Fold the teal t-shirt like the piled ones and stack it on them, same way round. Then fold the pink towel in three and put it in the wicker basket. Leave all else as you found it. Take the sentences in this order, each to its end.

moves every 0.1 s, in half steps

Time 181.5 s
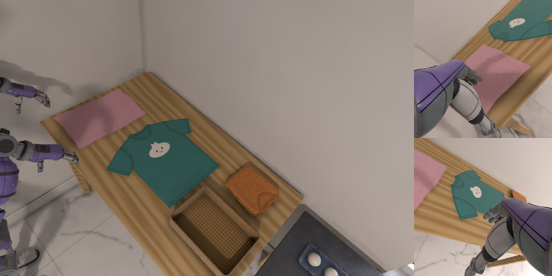C551 R387722385500600500587500550096t515488623i521606624m504606625r487607622e357715310 L331734462500600500413500450096t515512623i521394624m504394625r487393622e258722413

hold
B502499501
B506496503
B511491505
B517486507
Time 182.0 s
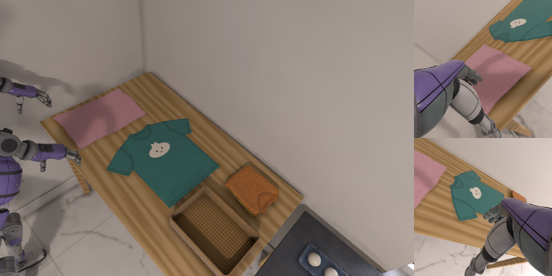C551 R391722386500600500586500551096t515488623i521606624m504606625r487607622e360715311 L333734462500600500414500449096t515512623i521394624m504394625r487393622e260722413

B523482510
B528479513
B533476515
B537473516
B540470517
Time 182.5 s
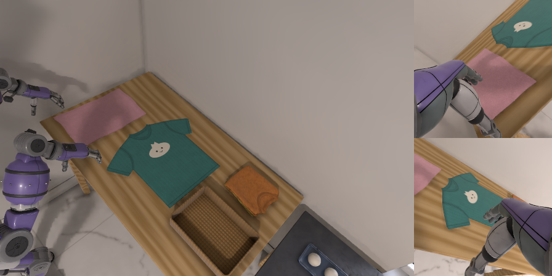C551 R410722389500600500583500555096t515488623i521606624m504606625r487607622e381715312 L348734462500600500417500445096t515512623i521394624m504394625r487393622e276722409

B544467520
B546466521
B547466521
B549464522
B548464522
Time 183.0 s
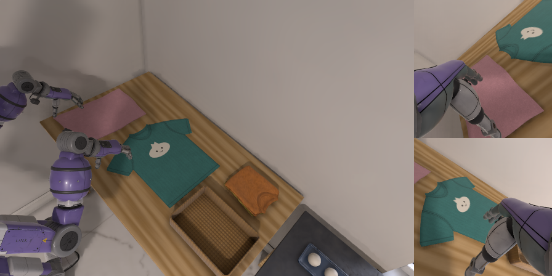C551 R437722396500600500579500562096t515488623i521606624m504606625r487607622e415715317 L370734463500600500421500438096t515512623i521394624m504394625r487393622e302722405

B548464521
B549464521
B547465521
B543468520
B541469519
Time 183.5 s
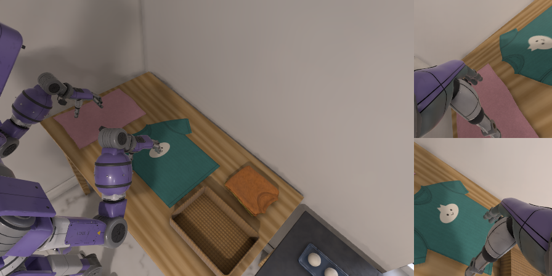C551 R464722404500600500574500568096t515488623i521606624m504606625r487607622e448715324 L391734467500600500426500432096t515512623i521394624m504394625r487393622e328722403

B538472517
B534475515
B529478513
B524482511
B518486508
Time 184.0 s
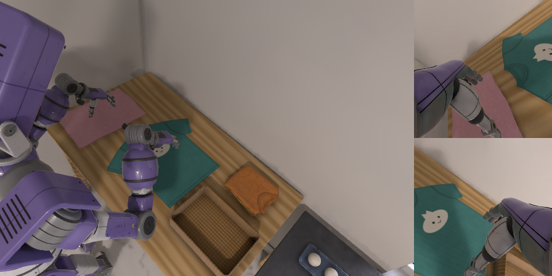C551 R480722411500600500570500571096t515488623i521606624m504606625r487607622e470715331 L405734470500600500430500429096t515512623i521394624m504394625r487393622e346722403

B512491505
B507495503
hold
hold
hold
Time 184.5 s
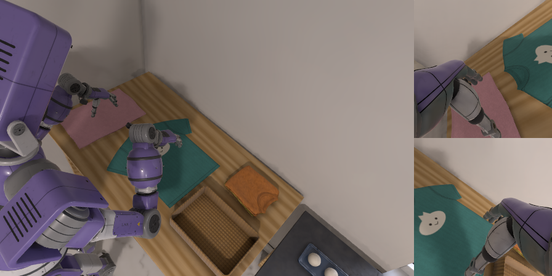C551 R482722412500600500569500572096t515488623i521606624m504606625r487607622e474715332 L406734470500600500431500428096t515512623i521394624m504394625r487393622e350722403

hold
hold
R519500494500506500500e515494493
R536500488500512500500e523492486
R546502485500514500500
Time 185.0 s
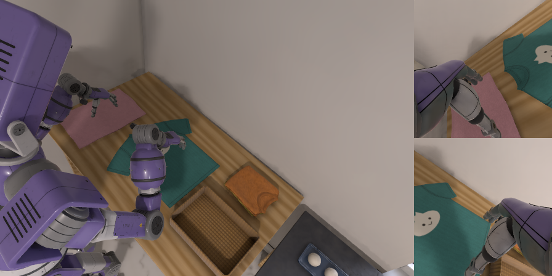C551 R487722411500600500573500568096t515488623i521606624m504606625r487607622e477714331 L407734470500600500431500428096t515512623i521394624m504394625r487393622e350722403

R548502485500516500500
R550502484500516500500
R551502484500516500500
R557502482500520500500
R562500482500520500500
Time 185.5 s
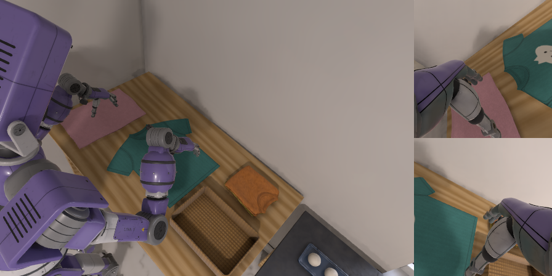C551 R502723406499600500584501555096t515488623i521606624m504606625r487607622e480713328 L407734470500600500431500428096t515512623i521394624m504394625r487393622e350722403

R565500481499522498500
R567502479499522498500
R570502477500524500500
R572502477500524500500
R572502477499524498500
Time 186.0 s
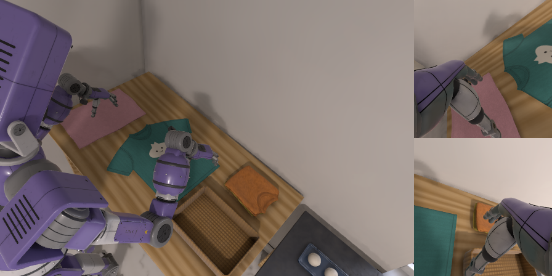C551 R521723400499600500594501535096t515488623i521606624m504606625r487607622e484711326 L407734470500600500431500428096t515512623i521394624m504394625r487393622e350722403

R574502476499524498500e523484493
R570502477500522500500
R569500478502522499500
R567502481501522497500
R563502482499520498500
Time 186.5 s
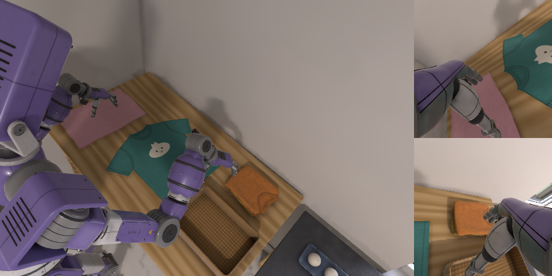C551 R540724394500600500599500514096t515488623i521606624m504606625r487607622e489706326 L407734470500600500431500428096t515512623i521394624m504394625r487393622e350722403

R557500482500520500500
R553500483500518500500
R550502484499516498500
R548500485499516498500
R544500486499514498500
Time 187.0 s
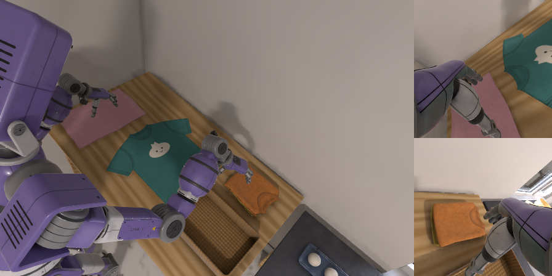C551 R555724389500600500600500498096t515488623i521606624m504606625r487607622e493702329 L407734470500600500431500428096t515512623i521394624m504394625r487393622e350722403

R540500487501512497500
R525502492502508499500
hold
hold
hold
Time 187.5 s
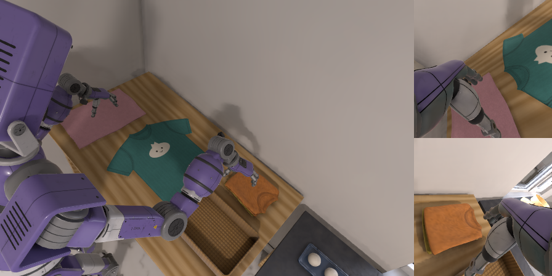C551 R559724388500600500600500493096t515488623i521606624m504606625r487607622e494700330 L407734470500600500431500428096t515512623i521394624m504394625r487393622e350722403

hold
hold
R488500502500492500500 L503502491500504500500
R475500502500484500500 L505502484500508500500
R469500502500482500500 L506504479500508500500
R469502502498482501500t500502501i500498501m500498500r500498500 L506504479500508500500t500498501i500502501m500503500r500503500
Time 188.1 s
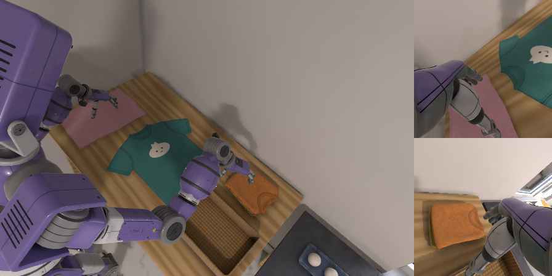C551 R554724388500600500600500503096t515488623i521606624m504606625r487607622e493702327 L407734467500600500427500431096t515512623i521394624m504394625r487393622e349722402

R470502503498480501500t500506502i500497501 L506504479500508500500t500494502i500503501m500502500
R472502503500480500500t500501500i500498500m500498500 L507504481500508500500t500499500i500502500m500502500
R469504502500480500500r500499500 L508506479500510500500t499500500i500501500
R467504502500480500500t500499500i500501500 L508506479500510500500t500499500i500502500m500503500r500502500
R467506502501478502500e498508475 L508506479500510500500t500495501i500504501m500501500
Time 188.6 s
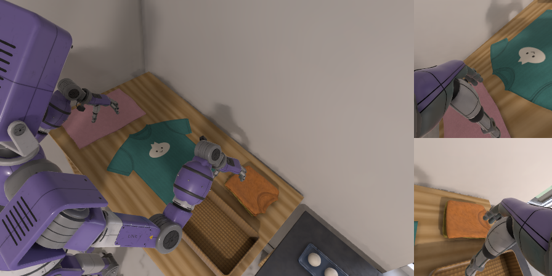C551 R546725389501600500598499522096t515490623i521604625m504604625r488604622e491706321 L409735462500600501422500438096t515509624i521398625m504397625r488397622e347723399

R467506502501476502500t500503501i500497501m500497500r500498500 L507506477500510500500t500491502i500506501m500502500r500502500
R467506502500476500500t500505501i500495501m500499500r500497500 L509508474500510500500t500501500i500499500
R465506503500476500500t500512503i500492502m500497501 L509508474499512498500t500500499i500501500m500503500r500503500
R465508501500476500500t500502500i500499500m500499500 L507508477498512501500t500499500m500501500
R463510501500474500500t500507501i500497501m500496500r500497500 L509510474498512501500t500489501i500507501m500503500
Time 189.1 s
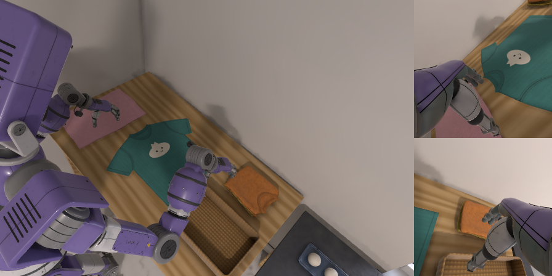C551 R536727390501600500590500543085t515499626i521597627m504601626r488601622e490709314 L411737455500600500416500446088t515504625i521402626m504400625r488400622e345723396

R463510501501472502500t500497499i500501499 L510510474500512500500t500498500i500501500m500501500
R463512501501470502500t500505501i500497500 L510512472500514500500t500492501i500504501m500504501r500504500
R463512501500470500500t500496499i500502499 L508512472500514500500t500504499i500498499m500501500
R462514500498470501500t500502500i500501500m500498500r500497500 L509512474500512500500t500493500i500504500m500503500
R462514500501470502500t500513501i500494501m500495500 L510514474500514500500t500504499i500498499
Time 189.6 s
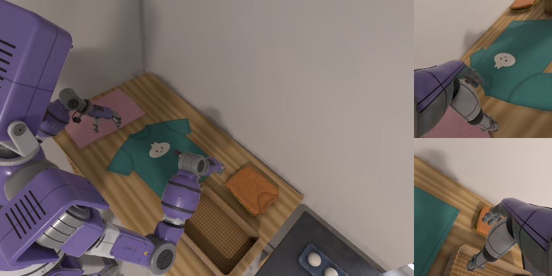C551 R526730390501600499575500567084t515499625i521598626m504598625r488598622e488710307 L414741447500600500410500457078t515498625i521406626m504403625r488404621e343723393

R462514500501470502500t500499499i500497500m500497500 L510514472500514500500t500499500i500501500r500503500
R462516500500468500500t500505500i500496500m500497500 L510514472500514500500t500488500i500508501m500505500e500502485
R464516499500468500500t500491498i500504499r500498500 L510514472499514498500t500500499i500503500m500504500
R465518496501468502500t500498499i500499499m500498500r500497500 L510516472500516500500t500492500i500505500m500504500
R468518498501468502500t500505500i500497500m500497500r500497500 L510516474500514500500t500504499i500496499r500502500
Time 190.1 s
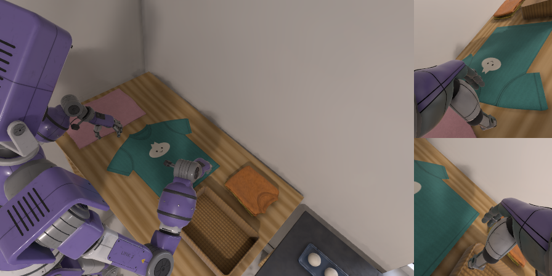C551 R516734390500600500552500586078t515501625i521594626m504593625r488594622e487711301 L417745440500600501405500470068t515493625i521411626m504409625r488407621e342724389

R467518496500468500500t500499500i500501500m500499500 L510516474498514501500i500497500m500501500r500504500
R467518496500468500500t500502500i500497500m500497500r500496500 L510516474498514501500t500494500i500503500m500503500
R469518495500468500500t500505500 L511518475500514500500t500502500i500501500m500502500
R471520495500468500500t501518499i500489500m500495499 L509518476500514500500t500500499i500502500m500504500r500503500
R473520494501470502500t500499500i500499500m500499500 L509518476500514500500t500502500i500502500
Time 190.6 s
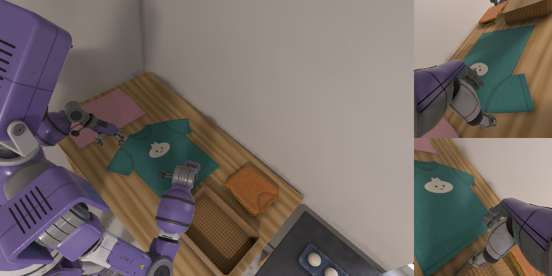C551 R507739389501600500523500597062t515511625i521587626m504589625r488590622e487710295 L420749433500600500401500483066t515492625i521411626m504412625r488412621e341723388

R475524493499470503500t500503500i500496500m500496500r500497500 L509518476500514500500
R475526495498472501500t500494499i500500499m500498500 L508520479500514500500
R475526495500472500500t500498499 L508520479499514498500t500495500i500499500m500501500r500503500
R477528495500472500500i500501500 L508520480499512498500t501483498i500506499m500505499
R479530494500472500500t500502500i500498500m500497500r500497500 L508520480500512500500t500499500i500502500m500503500
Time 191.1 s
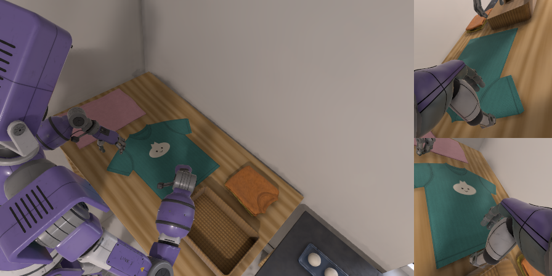C551 R500746387501600499495501600062t515508624i521585625m504586625r488587622e487709292 L422755427500600500400500496055t515486624i521414626m504416625r488415621e339723387

R481530493501476502500t500504500i500497500m500499500 L508518480500512500500t500504500i500503500
R481532493501476502500t500511500i500493500m500498500 L507518481500512500500
R482530495500476500500t500502500i500498500r500499500 L507518483500510500500
R484530495500476500500i500499500m500498500r500497500 L508518485500510500500t500498500i500501500m500503500r500503500e506504494
R486530496500478500500t500497500m500497500 L506518487500510500500t500497500m500501500
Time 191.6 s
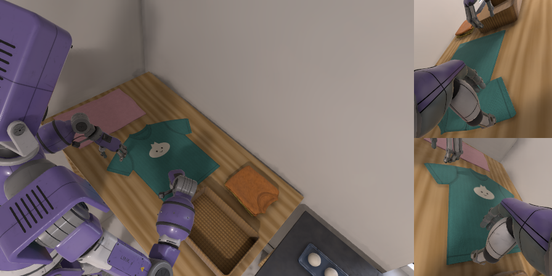C551 R495755386500600500472500596053t515514624i521581625m504583625r488583622e487709292 L424760422500600500400500506056t515489624i521417626m504418625r488417621e340724386

R486530496500478500500t500499500 L506518486500510500500t501488499i500506499m500503499r500505500
R486530494500480500500 L506518486500510500500t500497500i500504500m500504500
R486528494500480500500t500502500i500497500m500498500r500497500 L506518487500508500500t500498500i500502500m500502500
R487528494500480500500t500504500i500498500m500499500r500496500 L506516487500508500500t500489498i500507499m500505499
R490528495500482500500t501514498i500492499m500496499 L505516488500508500500t499501500i500501500m500501500
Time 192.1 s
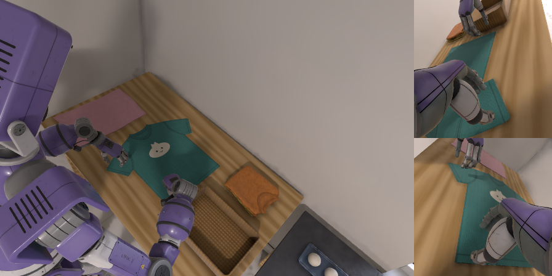C551 R491763384501600500454500589049t515515624i521579625m504580625r488579622e487710293 L426765418500600500401500515042t516480624i521423625m504422625r488422621e341724386

R490528495500482500500t500502500i500499500m500499500 L505516488500508500500
R490526495500484500500t500510499i500494500m500496500 L505516490500508500500
R495514497498490501500t499494501i500502501m500499501 L503508495t500503500
hold
R500500500500500500500m500501500
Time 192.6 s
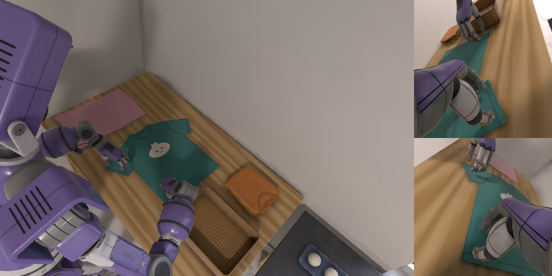C551 R490768383500600499444501583043t515519624i521576626m504577625r488578622e486710295 L427768416500600501402500520046t515484624i521423626m504423625r488422621e341724386

hold
L500502500
R498504501 L499506498
R497510499 L499510498
R497512499 L499510498498502501500
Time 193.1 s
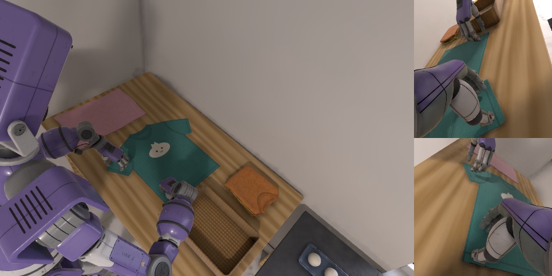C551 R489769383500600499444501583046t515516625i521577626m504577625r488578622e486711295 L426769416500600501402500520046t515484624i521423626m504423625r488422621e341724386

R497510499 L499512498
R497510499 L500512500
R497512499 L500512500
R499512498 L499510498499500498500
R499512498501500502500 L499510498
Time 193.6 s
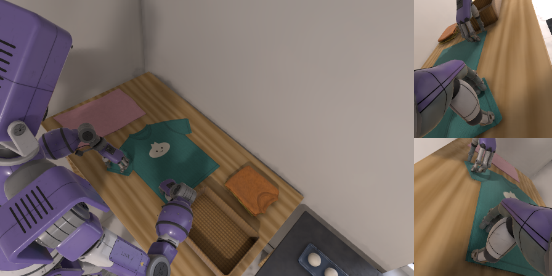C551 R489772383500600500444501583046t515516625i521577626m504577625r488578622e485712295 L426772415500600499402500521046t515484624i521423626m504423625r488422621e341724386

R497508499 L498508501
hold
hold
hold
R500502500 L500502500
R500504500 L500504500
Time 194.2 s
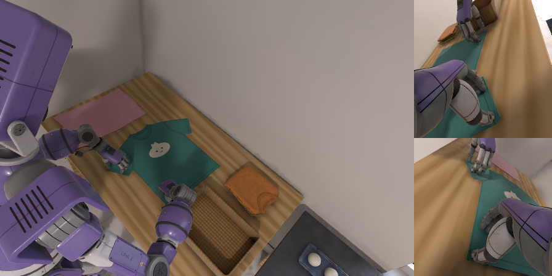C551 R488773383500600500444500583046t515516625i521577626m504577625r488578622e484712295 L426773415500600499402500521046t515484624i521423626m504423625r488422621e341724385

R500506500 L500506500
R500508500 L500508500
Ri500501500
Rt501501500
hold
Rm499501501 L500506500t501500501m499499501
R500506500
R500504500i500502500
R500504500500500500500 L500506500t501499500i501500500
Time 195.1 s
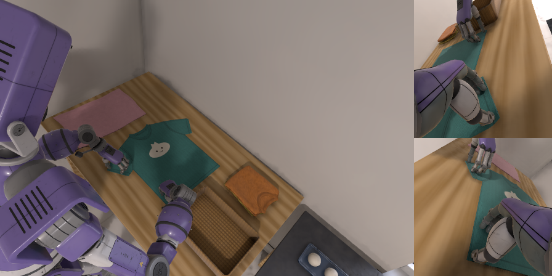C551 R488773383500600500444500583046t515516624i521577626m504577625r488578622e484712296 L426773415501600500402501521046t515484625i521423625m504423625r488422621e341724385

hold
Ri500501499
Rm500501500 Li500499500m500499500
Rt501502500m500500501 Li500501500m501500500
Rm500499500r500495500 Lt501495500i500502500m500501500r500506500
R499506503t501513498i500494500m500496499 Lt501485498i500508499m500504499r500507500
R497506503t502526494i500486498m500493498r500496500 Lt502474494i499514498m500508499
R497506503t503536488i500480496m501489497r500497500 Lt503465488i499520495m500512497r500504500
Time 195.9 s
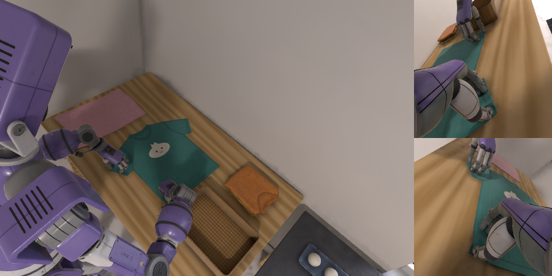C551 R488773383500600500444500583029t516528623i521572624m504573624r488573622e484712296 L426773415501600499402501521026t516470623i521431624m504427624r488428622e341724385

R497504505t503528490i500482496m501489498r500495500 Lt503473489i499518495m500512498r500506500
R497502505i499488497m500490499r500493500 Lt501487495m500509499r500507500
R497504505t501511496i499488497m500492499r500493500 L498504501i500511497m500507499r500507500
Rt501510496m500493499r500494500 Lt501492498i500511498r500506500
R497506503t501513495i500487496m500493499r500495500 L498506501t501490496i500512497m500505499
